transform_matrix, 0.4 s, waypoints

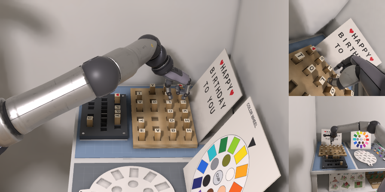R 647 -184 73, -1 0 -100, 80 -60 -1, 15, tips 12 20 105, 12 58 106, 5 37 61, -8 34 55. Base. Camera -194 -986 927, 53 60 -60, 77 -64 4
matrix: 0.603 0.797 -0.008 0.647 0.797 -0.603 -0.002 -0.184 -0.006 -0.005 -1.000 0.073; gripper: 0.015; thumb: 0.012 0.020 0.105; index: 0.012 0.058 0.106; middle: 0.005 0.037 0.061; ring: -0.008 0.034 0.055
base: 0.000 0.000 0.000

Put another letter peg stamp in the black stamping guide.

matrix: 0.602 0.798 0.005 0.669 0.798 -0.602 -0.003 -0.192 0.001 0.006 -1.000 0.069; gripper: 0.014; middle: 0.005 0.036 0.062
base: 0.000 0.000 0.001
